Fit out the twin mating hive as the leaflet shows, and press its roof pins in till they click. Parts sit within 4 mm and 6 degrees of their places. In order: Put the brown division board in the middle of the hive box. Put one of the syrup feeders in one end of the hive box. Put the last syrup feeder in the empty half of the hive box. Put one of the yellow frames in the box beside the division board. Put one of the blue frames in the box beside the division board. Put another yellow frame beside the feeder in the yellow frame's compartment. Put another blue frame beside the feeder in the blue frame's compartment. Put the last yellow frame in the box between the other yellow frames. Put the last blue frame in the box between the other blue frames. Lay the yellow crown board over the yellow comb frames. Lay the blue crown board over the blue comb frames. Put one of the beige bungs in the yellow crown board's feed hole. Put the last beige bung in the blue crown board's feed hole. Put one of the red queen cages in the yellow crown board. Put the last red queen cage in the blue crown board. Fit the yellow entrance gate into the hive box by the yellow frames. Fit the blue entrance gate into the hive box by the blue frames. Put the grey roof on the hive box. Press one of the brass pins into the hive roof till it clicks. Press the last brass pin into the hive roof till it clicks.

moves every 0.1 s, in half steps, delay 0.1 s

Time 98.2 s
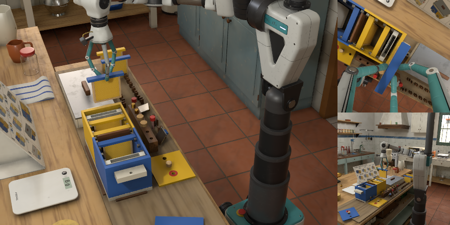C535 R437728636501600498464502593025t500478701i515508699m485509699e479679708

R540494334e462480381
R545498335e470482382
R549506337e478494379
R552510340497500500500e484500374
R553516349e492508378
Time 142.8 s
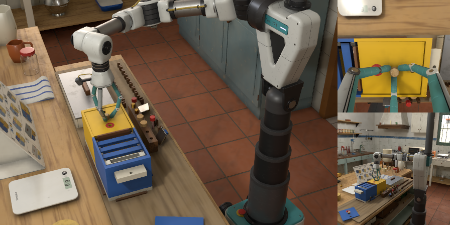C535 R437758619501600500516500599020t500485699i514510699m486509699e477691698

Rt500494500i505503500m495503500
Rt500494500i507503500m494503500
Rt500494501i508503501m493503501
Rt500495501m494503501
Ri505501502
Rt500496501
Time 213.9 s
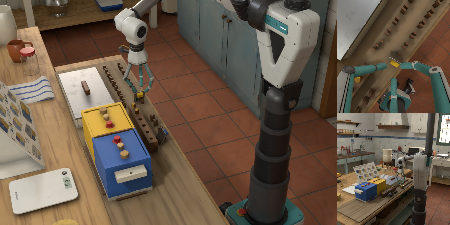C535 R464777694497599516594497534037t500475699i522512700m479513700e514676752

R517516479530578545500e453528465
R514512482522558536500
R509506488515540526500
R506502495508522514500
hold
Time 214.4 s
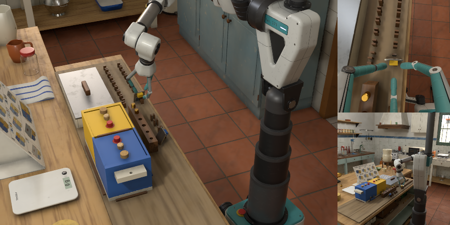C535 R465779692484592535598519495037t500475699i522512700m479513700e505681745

hold
hold
hold
R502506499501500502500
R498518501504500502500
R496528505
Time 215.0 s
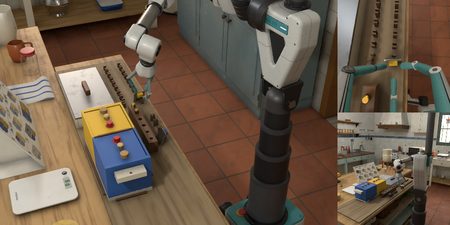C535 R465780693483592536598520494037t500475699i522512700m479513700e505682744

R496534508
R496530511
R498526511
R500514507
hold
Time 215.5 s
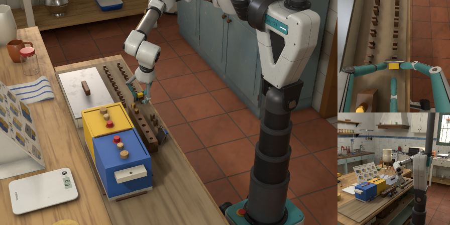C535 R464787695484591538598520494037t500475699i522512700m479513700e504683744

hold
hold
Rt500506501i493496500m508495499
hold
Rt500507500i493496500m508495499
Rt500508499i495497500m508495499
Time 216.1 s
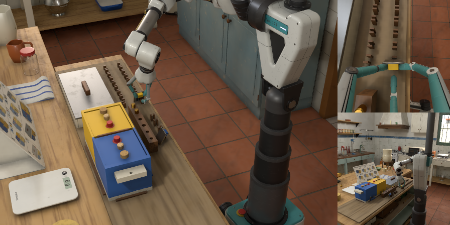C535 R464787695483591537598520494024t500480700i516510700m486508699e504683744

Rt500510498i493496499m508495498
Rt500510498i491494498m508495498
Rt500511497i490492497m508496498
Rt500512497i491490496
Rt500513496
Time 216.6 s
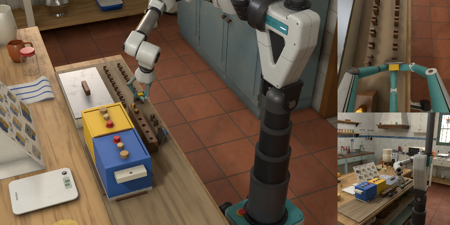C535 R464787695483591537598521494012t500482700i515510701m499501696e504683744

Ri492488496
hold
hold
R503486498
R503470498500498500500
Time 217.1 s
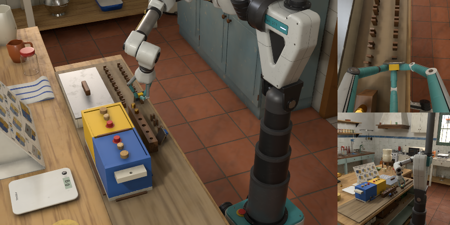C535 R464787695483591538598520494012t500483700i516510701m499501696e504683744

R503448498
R504432492500496500500
R505418474498484497500
R507410450495466496500
R510412417492444493500
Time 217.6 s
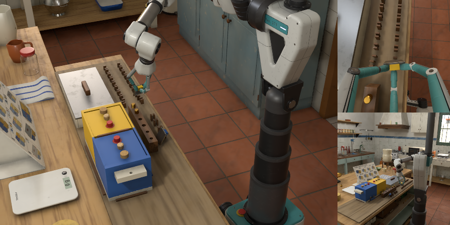C535 R464773691481592534598519502012t500484700i517511701m499501696e506680746

R514424393490426493500
R514444383491420494500
R513462385492420499500
R514480376494414502500
R515496365495406506500e467510467
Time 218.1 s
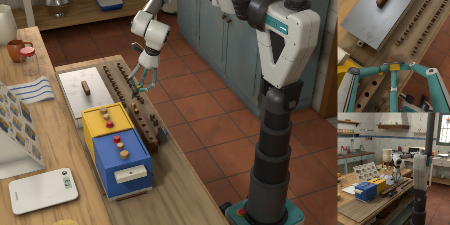C535 R466762666470594514582518554012t500484700i517511701m499501696e502680742

R517516357497402512500e461514459
R516534359499404518500e462524453
R516548372501412522500e465532454
R514552389503424520500
R511544419502444516500
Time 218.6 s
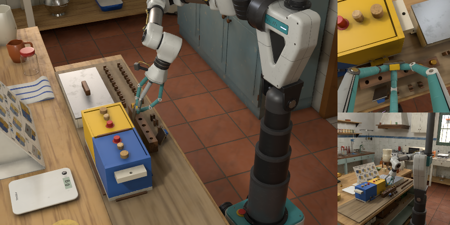C535 R467769636458590490528524593012t500484700i517511701m499501696e492686730

R509530446501462512500
R505516471499480508500
hold
hold
hold
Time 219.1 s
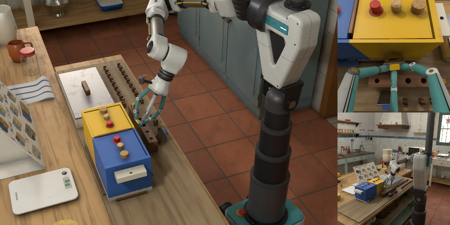C535 R468773629455587482510525596012t500484700i517511701m499501696e491689727

hold
R500496497504502502500
R497496492508504504500
R490494487514506505500
R487494483518508507500
R485494481519510508500
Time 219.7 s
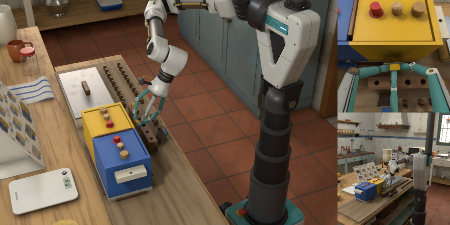C535 R466773628452587489512519597012t500484700i517511701m499501696e487690721

R485496481520510510500
R488498484519510508500
R489500486516508508500
R493508488512504506500
R500514490
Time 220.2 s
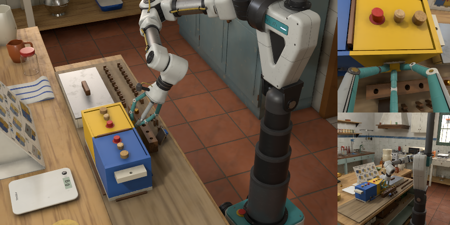C535 R462773625447585503518507598012t500484700i517511701m499501696e481694708

R506514488501500502500
R507508487497500500500
R504502492489500496500
R501500502482500493500
R498502511476500491500
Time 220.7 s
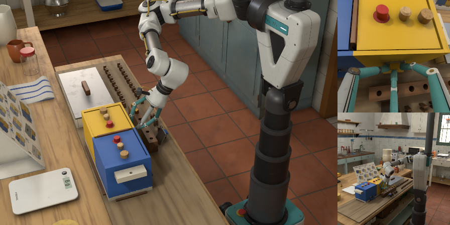C535 R463775624449586501518510598012t500485699i518512701m499501696e482695708

R498504514472500489500
R497504515472500489500
R495502514472500489500
R498504511480500490500
R498504507487498493500
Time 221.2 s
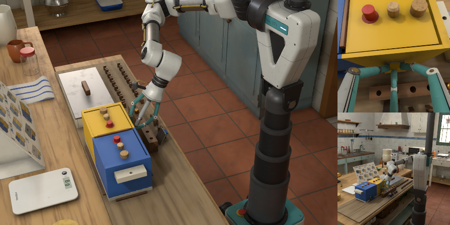C535 R462777626456588484520527594012t500485699i518511701m499501696e489692723

R500504503494498495500
hold
hold
hold
R503504498502500496500
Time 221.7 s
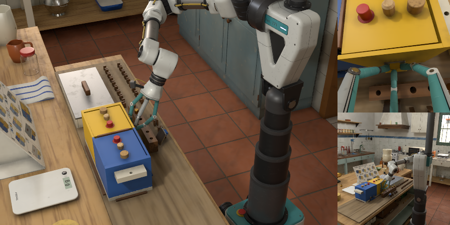C535 R462778626458589481520530593012t500485699i518511701m499501696e490691726

R503510498504500495500
R500516497504500492500
R500516497504498492500
R502514499502498493500
R503510498
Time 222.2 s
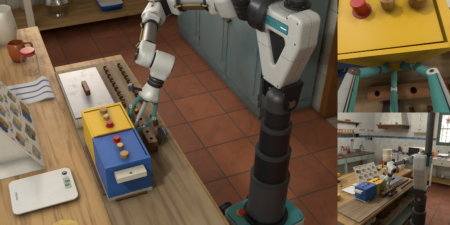C535 R462781626463591483521526594012t500485699i518511701m499501696e489692724

R502506499500500497500
hold
R502498499502500499500
hold
hold
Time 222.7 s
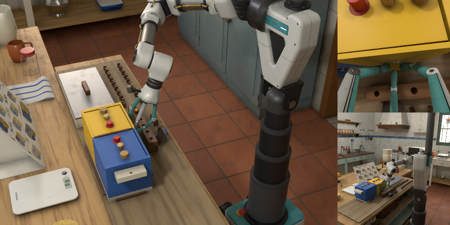C535 R462782626464592484521525594012t500485699i518511701m499501696e489692723

Rt500493500i503500498m494503502
Rt500495499i505501498m490506503
Rt500495499i506500498m492505503
Rt500494499i503500499m499501500
Rt500492500i498500500m503498499
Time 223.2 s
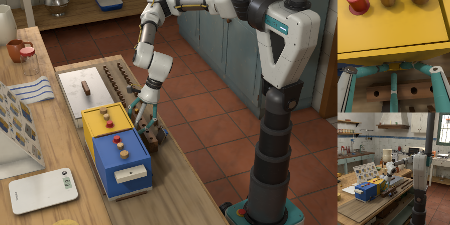C535 R462782626464592484521525594025t500480698i523511699m491506699e489692723

Rt500492502m504498499
R502498499t500496503i497500501
Rt500501502
Rt500503502
Rt500504501
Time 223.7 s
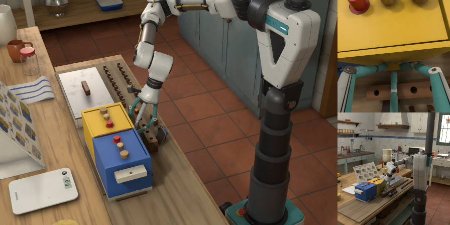C535 R462782626464592484521525594021t500479700i520512699m495504698e489692724

Rt500502501
Rt500499500
Rt500496499
R504496499t500500499i497498500m489505502
R507486500t500494499i502501500m484508501
R511472502t500493500m486507501
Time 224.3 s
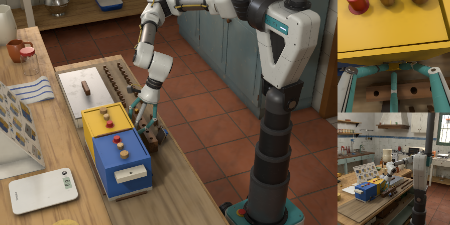C535 R462782626464592484521525594027t500479699i519511700m485508699e489692724

R518452507t500495500m493504500
R522438509
R525434506t500501500e506470518
R529444505
R550470510502496503500
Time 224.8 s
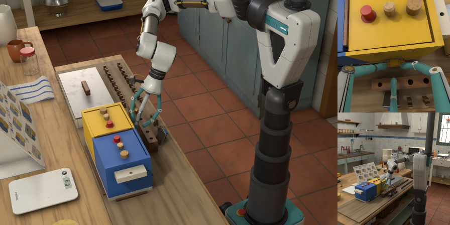C535 R466770628464592484521525594037t500475699i521513700m479512699e490688726

R577496515505494504500
R601522521506492505500
R614540524506492505500
R614550524505492504500
R604552521504492505500
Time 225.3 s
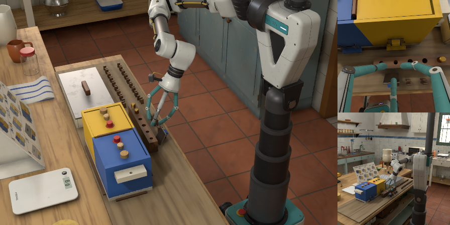C535 R485775632461591485516522596037t500475699i521513700m479512699e491691727

R579542515502494503500e504526495
R556530510502496503500
R529514505
R514506502
hold
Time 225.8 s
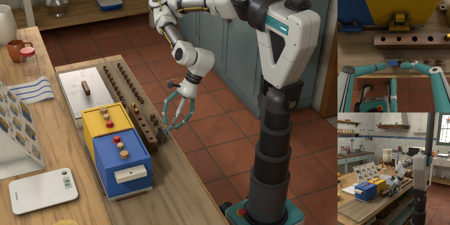C535 R496781635460590485512521597037t500475699i521513700m479512699e491696725

hold
hold
R500504497500496503500
R498514497499494506500
R494524495497494510500
R491530494494496512500
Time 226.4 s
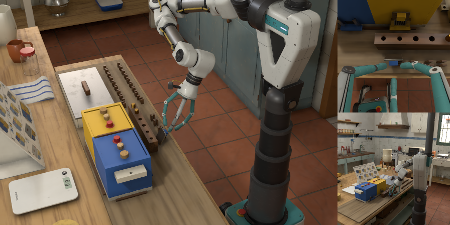C535 R495784634458589484509522597037t500475699i521513700m479512699e491697725

R490530493494498512500
R491524494496498511500
R495514496
hold
R502500499
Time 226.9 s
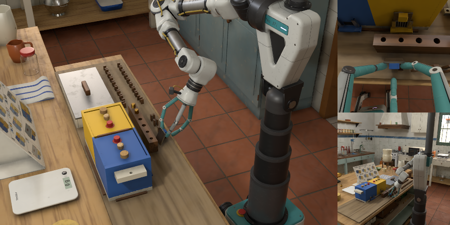C535 R493788633453586481506525597037t500475699i521513700m479512699e492700725

hold
hold
Rt500506501i494496500m508495499
hold
Rt500507500i493496500m508496499
Rt500507499i494496500m508496499
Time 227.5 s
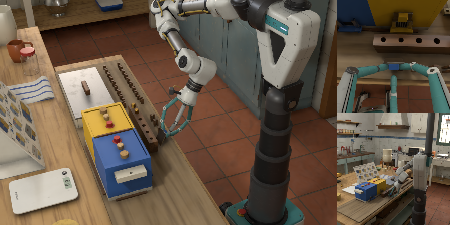C535 R493788633453586481506525597024t500480700i517510700m486508699e492700725

Rt500510498i493495499m508496499
Rt500510498i492494499m508495499
Rt500511497i491492497m508495498
Rt500512496i491490496
Rt500512496
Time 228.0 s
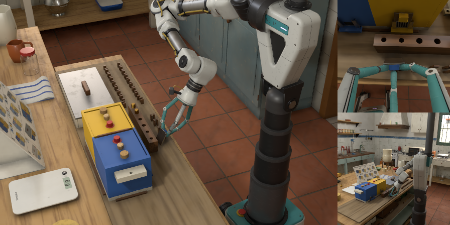C535 R493788633453586480506525597013t500483700i516511701m498501696e492700725

Rt500512496i492488496
hold
hold
R499484498502500496500
R496468498506500491500
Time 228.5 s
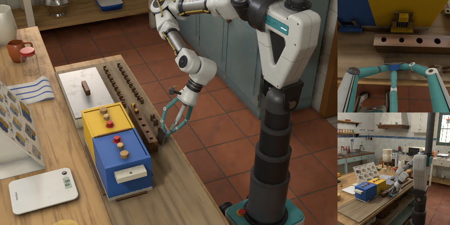C535 R493788633453586481506525597012t500484700i517510701m499501696e492700725

R492446496506500485500
R492432493508502481500
R495426486506502485500
R494428472503500490500e483466485
R489436436502500496500
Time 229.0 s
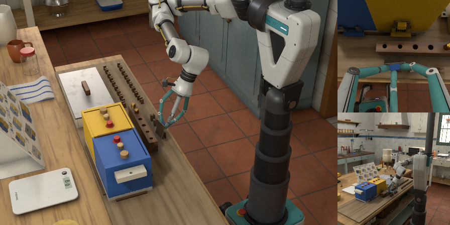C535 R492775631462591485509520598012t500484699i517511701m499501696e490693724

R481444396500502497500
R473460359
R470476342502502496500
R472498345
R476516360500502497500e475522371
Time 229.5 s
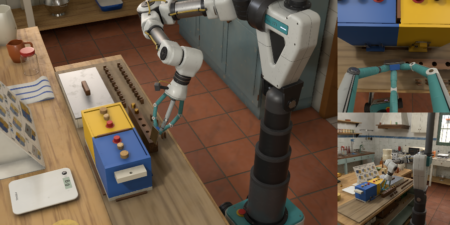C535 R486768604465593486511518598012t500484699i517511701m499501696e478696696

R482524393
R488520428
R495512464
hold
hold
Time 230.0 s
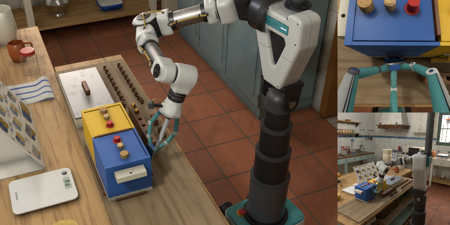C535 R483772589466593487512518598012t500484699i517511701m499501696e476699681

hold
R496496498494504499500
R489496498489506496500
R479494499481510492500
R473494498476512491500
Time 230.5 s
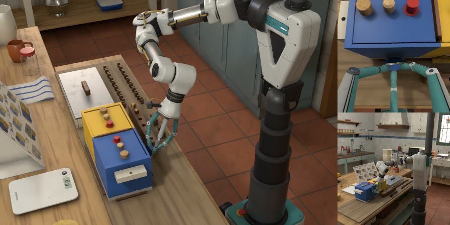C535 R481772588467593483515523596012t500484699i517511701m499501696e477699685

R473494498474514489500
R479500499478512491500
R486508501485508494500
R492514503
R494512509498500501500
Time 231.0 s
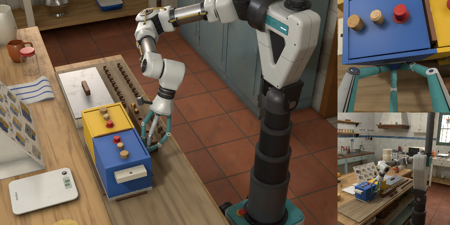C535 R477773588471592472524535590012t500485699i517511701m499501696e479701695

R498506511502500503500
R501502504511500504500
R504502495518500507500
R506504485524500509500
R508506481528500511500
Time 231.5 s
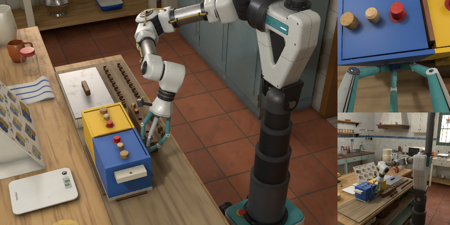C535 R476775589468593479523529593012t500485699i517511701m499501696e478701689

R509506483530502513500
R509504483527502512500
R507506487520500510500
R506508491513500507500
R504506495
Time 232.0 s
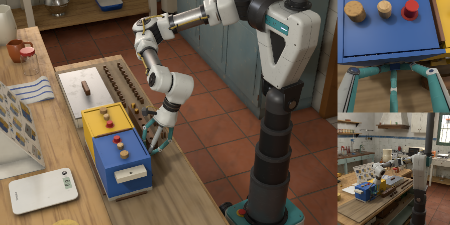C535 R477776587461592496522514597012t500485699i517511701m499501696e477701674

hold
hold
hold
R504508499
R504520499
R503526500498500501500
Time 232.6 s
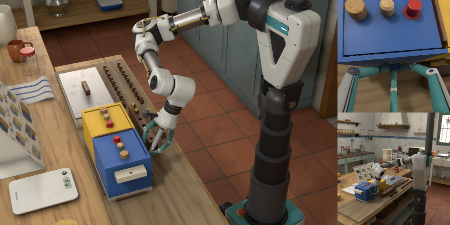C535 R477778586461592497522513597012t500485699i517511701m499501696e477702672

R502522499
R503512500
hold
hold
hold
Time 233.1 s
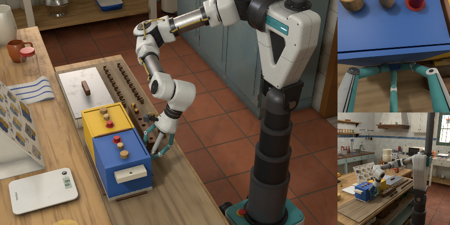C535 R477782586460592496522514597012t500485699i517511701m499501696e478704673

Rt500493500i504501498m494503502
Rt500495499i506500498m490506503
Rt500495499i506500498m492505503
Rt500494499i502500499m499501500
Rt500493500i498500500m503498499
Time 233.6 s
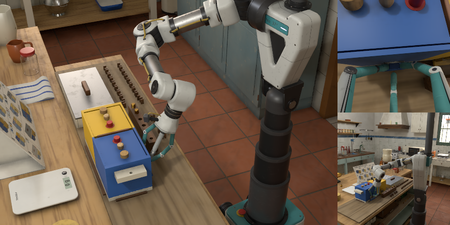C535 R477782587460592496522514597025t500480698i523511699m490506699e478704673

Rt500492502i497500501m504498499
Rt500496503i497500501
R500498497t500501502
Rt500502502
Rt500503502
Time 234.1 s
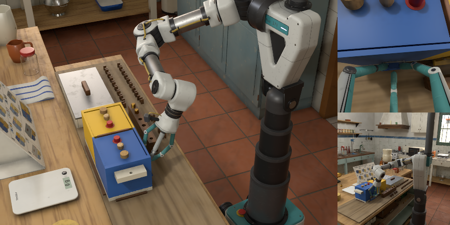C535 R477781586460592496521514597021t500479699i519511700m494504698e478704673

Rt500501501
Rt500499500
Rt500496498
hold
R502496499t500499500i498499500m488506502
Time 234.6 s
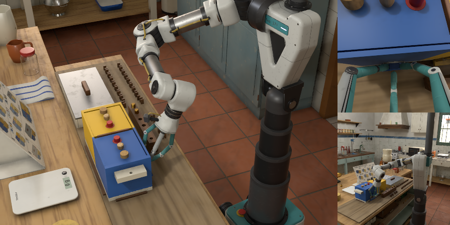C535 R477782587460592496522514597020t500479698i519511700m494504698e478704673

R507484500t500494502i503502500m483509502
R513468500t500487501i508505500m481511501
R520440500t500483501i510506500m487508500
R521416501t500485500
R518406501t500497500
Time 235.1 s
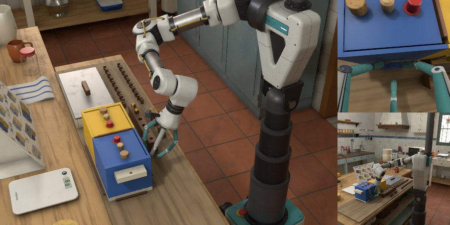C535 R479773587460592496522514597056t500462700i528517700m472516700e477701672

R510410503t500504500
R495416516499502498500t500505500
R479422536498508497500
R457430568495516494500
R435444600494522489500
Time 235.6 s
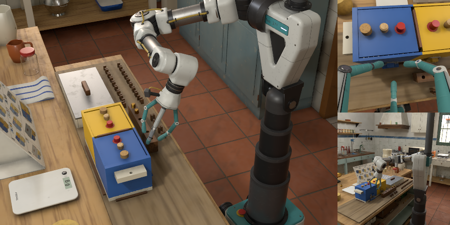C535 R477756592462592496525515596054t500466700i529517700m471517700e475692678

R419462622492526486500
R413476634491528484500e532468661
R413486637492530486500
R412490635492532486500
R413494634492532486500
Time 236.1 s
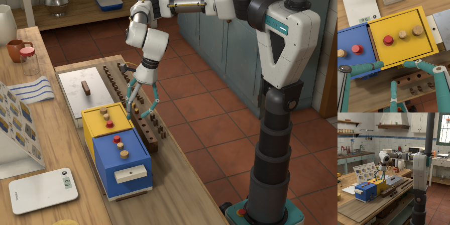C535 R459751620471596497546517587054t500466700i529517700m471517700e481686710

R412498632495532486500
R413504634495530486500
R412508635495530486500
R412514635495530486500
R412518635496532488500
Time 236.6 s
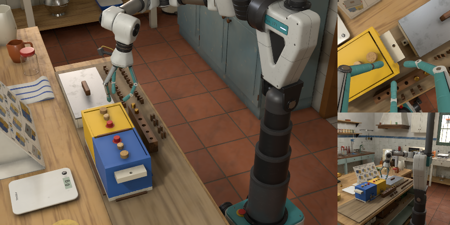C535 R441753649481598498567514573054t500466700i529517700m471517700e492683731

R412526632497532487500
R415532633499532488500
R415536630499530488500
R415540630499530488500e502500503
R417544629499530488500
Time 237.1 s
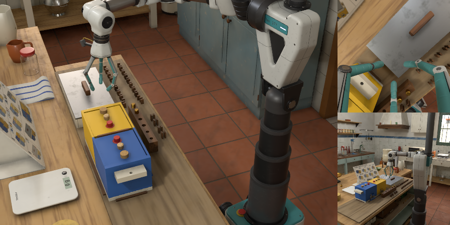C535 R422760678491600499583508556054t500466700i529517700m471517700e497683736

R417548626500530490500
R424550618500528490500
R433546607501526492500
R451536580502520493500
R467522553503512498500
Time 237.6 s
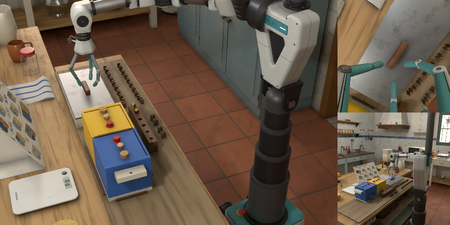C535 R406771702500600499593501538054t500466700i529517700m471517700e492686730

R485510527503506500500
hold
hold
hold
R504496499500500500500
hold
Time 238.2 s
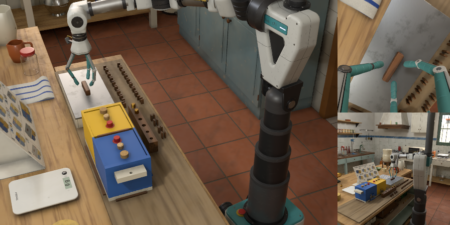C535 R404772706500600500594500535054t500466700i529517700m471517700e491687728

hold
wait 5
R505504496
R505512494
R505524494
R505530496
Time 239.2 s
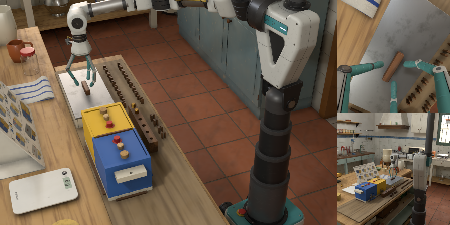C535 R404774705500600500594500535054t500466700i529517700m471517700e491687727

R504530499
R504524499
R503512498
R503504498
hold
